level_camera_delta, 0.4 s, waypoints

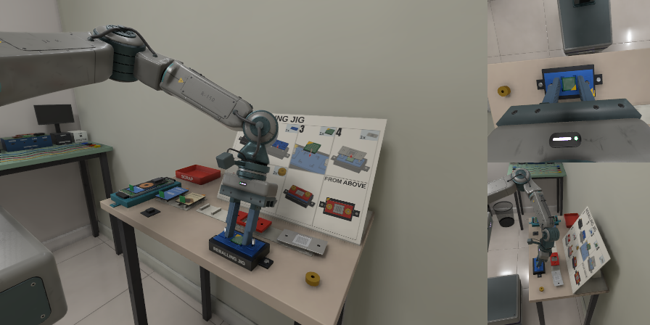R -10 277 422, -21 93 -29, -81 0 59, 34. Base. Camera 1118, 0 28 96, 100 0 0

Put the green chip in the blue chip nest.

R500491500500500500498 B500500500
